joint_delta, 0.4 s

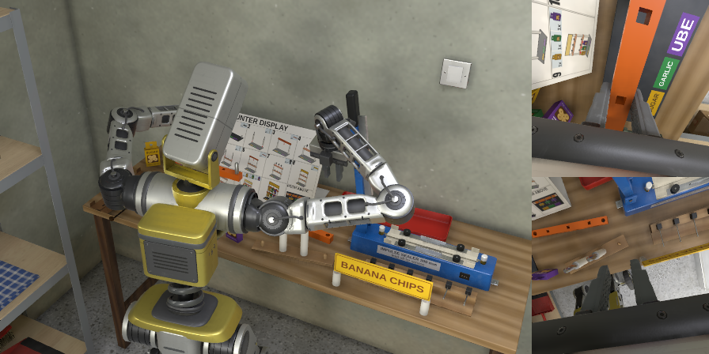R joints 155 79 -114 129 -69 107 65, 304 -321 347, 25 -7 -97, -26 -97 0, 27. L joints 101 27 -112 69 -74 78 -64, 552 179 145, 0 0 -100, -98 21 0, 26. Torso joints 369. Base. Camera -1172 -539 1294, 81 23 -54, 27 -96 0

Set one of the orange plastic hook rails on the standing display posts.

R499499500499500500499500 L498498498502498498504517
